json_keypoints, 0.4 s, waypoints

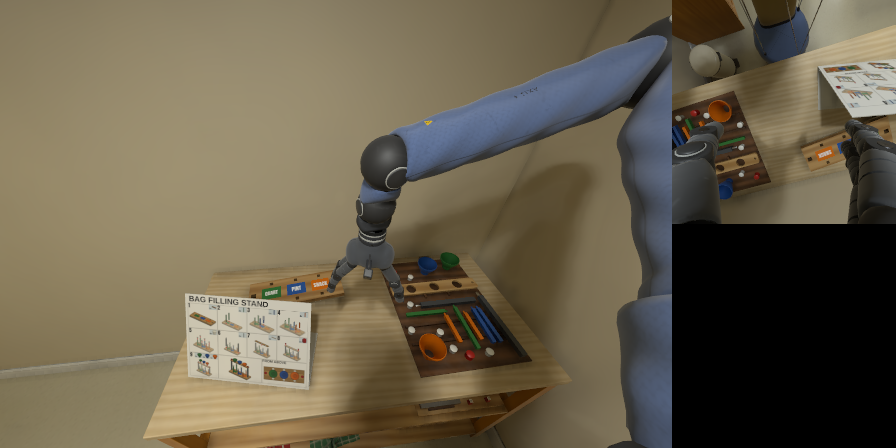R 511 -132 387, -1 1 -100, 34 94 1, 152, tips 0 -92 177, 15 90 178, -15 90 178. Base. Head -6 36. Camera 143 -15 886, 80 -8 -60, -11 -99 0
{"arm": {"points": [512.2, -132.7, 507.1, 481.8, -212.6, 386.5, 540.6, -50.6, 387.7], "thumb": [0.0, -91.8, 176.7], "index": [15.2, 90.2, 178.2], "middle": [-15.2, 90.2, 178.2]}, "base": [0.0, 0.0, 0.000], "head": [-0.107, 0.635]}

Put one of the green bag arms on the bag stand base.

{"arm": {"points": [547.6, -268.4, 463.0, 505.7, -343.5, 342.9, 588.6, -192.5, 343.1], "index": [15.2, 90.1, 178.2], "middle": [-15.2, 90.1, 178.2]}, "base": [0.0, 0.1, 0.000]}
